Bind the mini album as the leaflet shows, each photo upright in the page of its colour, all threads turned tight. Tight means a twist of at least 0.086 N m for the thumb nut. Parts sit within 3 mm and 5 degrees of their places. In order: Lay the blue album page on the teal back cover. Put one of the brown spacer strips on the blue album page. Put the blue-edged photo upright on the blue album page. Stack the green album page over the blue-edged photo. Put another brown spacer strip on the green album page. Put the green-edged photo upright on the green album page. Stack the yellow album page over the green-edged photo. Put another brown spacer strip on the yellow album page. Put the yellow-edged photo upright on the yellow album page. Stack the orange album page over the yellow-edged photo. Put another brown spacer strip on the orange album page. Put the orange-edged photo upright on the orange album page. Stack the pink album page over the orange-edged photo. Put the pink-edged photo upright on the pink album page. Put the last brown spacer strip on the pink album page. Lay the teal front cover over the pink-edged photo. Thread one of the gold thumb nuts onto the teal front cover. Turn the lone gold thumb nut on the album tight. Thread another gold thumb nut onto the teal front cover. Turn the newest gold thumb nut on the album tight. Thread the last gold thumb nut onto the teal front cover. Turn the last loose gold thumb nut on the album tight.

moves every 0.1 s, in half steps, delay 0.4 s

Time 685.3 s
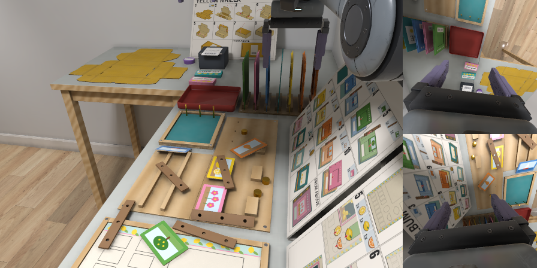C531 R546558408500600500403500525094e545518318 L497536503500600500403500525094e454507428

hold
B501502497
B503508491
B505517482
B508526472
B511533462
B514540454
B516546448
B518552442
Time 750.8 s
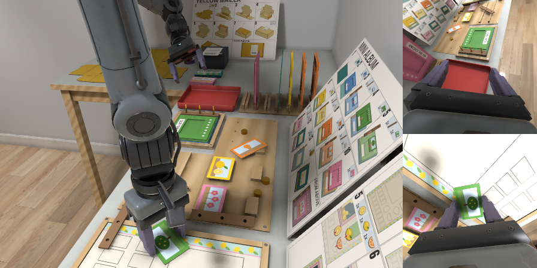C531 R478617345501600501421501439053e475474326 L488593498523555420409540502094e410513557

R505474566499460501500
R510488590500444500500
R511496601501438501500
R514496601501438501500
R514494601500436500500
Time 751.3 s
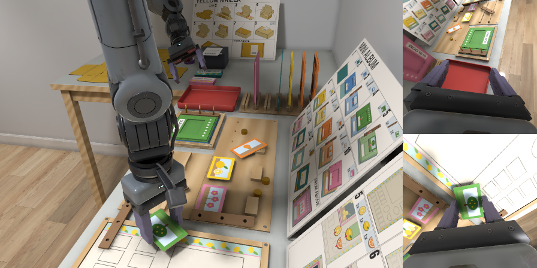C531 R478609352500600499433499426053e479468325 L488593498523555420409540502094e410513557

R511494601500436500500
R511494601500438503500
R514492601500438503500
R514492601500438500500
R512496600500436500500
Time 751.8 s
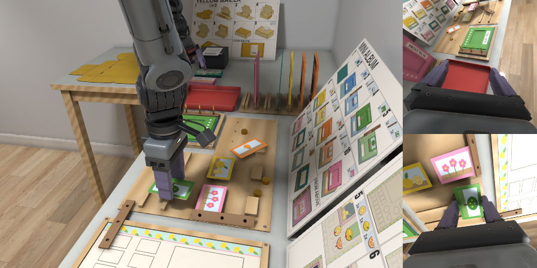C531 R481607378500600499481499402053e480478330 L488593498523555420409540502094e410513557

R512498600501436501500
R512498600501438501500
R512500600500438500500
R511504601500438500500
R513506603501438501500
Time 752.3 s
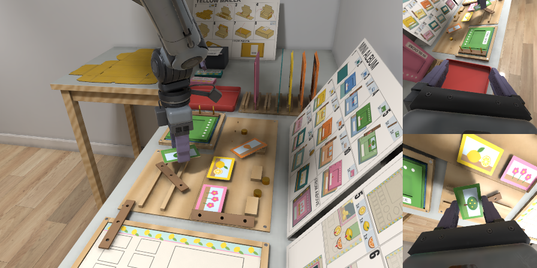C531 R484606406499600499541499409053e483494342 L487593498523555420409540502094e410513557

R512508600500438503500
R512510589499444501500e520538585
R508514575500454500500
R504520544500472500500
R502524515500490500500
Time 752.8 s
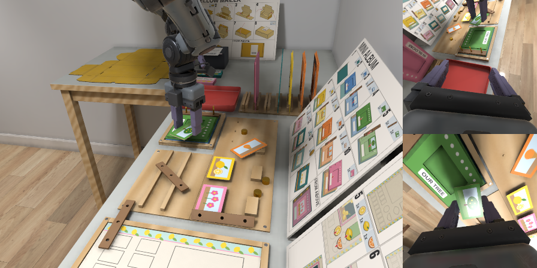C531 R487606434499600499585500448053e490508364 L487593498523555420409540502094e410513557

R500520500
R500512497
R500508500
hold
hold
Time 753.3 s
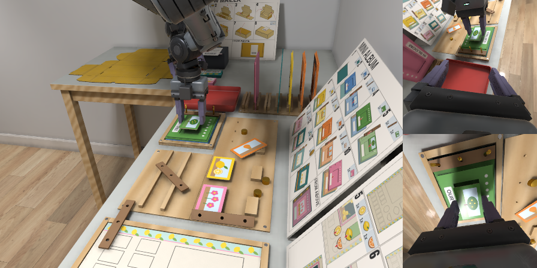C531 R489612447499600498597500475053e492512376 L488593498523555420409540502094e410513557

R500500500
hold
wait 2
R500498503501500499500
R500498506503498497500
R502500504
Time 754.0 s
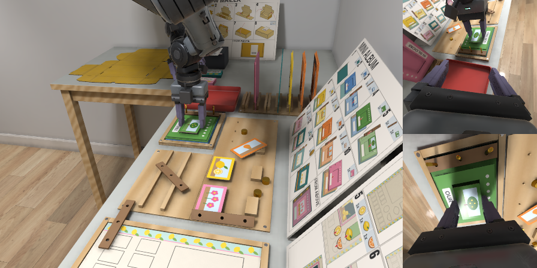C531 R489613447499600499597500475053e492512376 L488593498523555420409540502094e410513557

R503502503
R501504501
R499504501
R500504500
R500504500500500500509
hold
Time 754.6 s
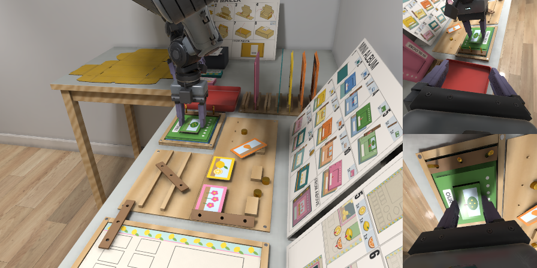C531 R489613448501600500597499475053e493512376 L488593498523555420409540502094e410513557

hold
hold
hold
hold
hold
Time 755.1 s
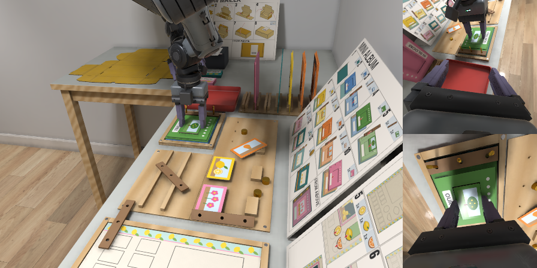C531 R489614448501600500597499475053e493512376 L487593498523555420409540502094e410513557

hold
R500480500
R503458500501500499460
R514442505504500498460
R529434510504500498460
R552430523507500498500
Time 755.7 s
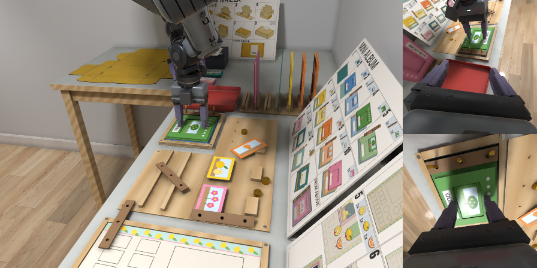C531 R489611448501600500597499476062e493512375 L487593498523555420409540502094e410513557

R571434529510500498500
R581436533510500498465e529486507
R583438534511500497500
R583440537513500498500
R587444535513500498500
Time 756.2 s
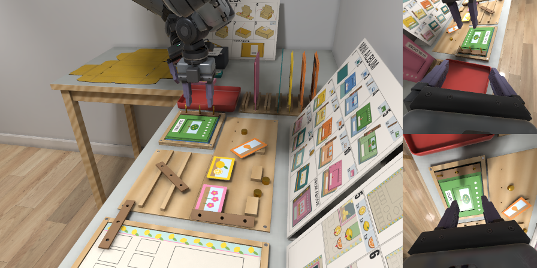C531 R500595452503600506597499475038e498508373 L487593498523555420409540502094e410513557

R588448536514500496500
R590452538514500496500
R594460536514500496500
R597468539514500496500
R598474540514500496500e521490527
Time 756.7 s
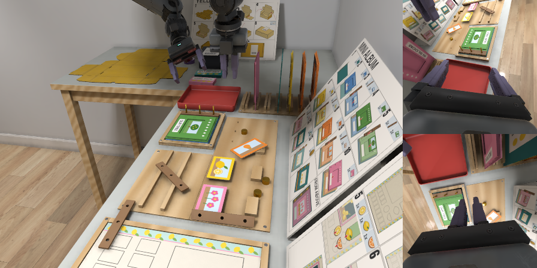C531 R523579462505598518597500475018e507502376 L488593498523555420409540502094e410513557

R597480542515500495500
R598488540515500495500
R598492540515500495500
R585496534514500496500
R565500526511500497500
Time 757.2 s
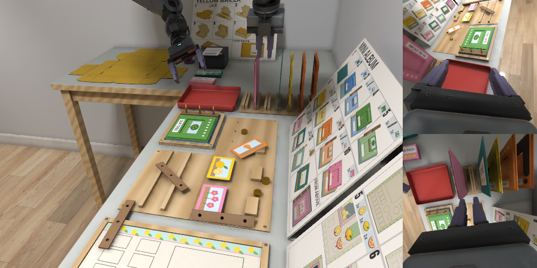C531 R549570473508595531597500475018e514498383 L488593498523555420409540502094e410513557

R536500514
R512500505
hold
hold
hold
